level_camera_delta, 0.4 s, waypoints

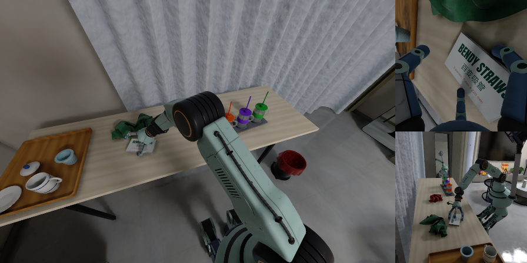R -353 633 444, -71 70 5, 70 71 -4, 117, tips 0 -67 147, 57 32 147, -58 33 147. Base. Head -18 50. Camera 1451, 0 77 64, 100 0 0

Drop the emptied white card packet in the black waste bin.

R499502500500500500489t500500500i492496500m510495500 B500500500 E500500
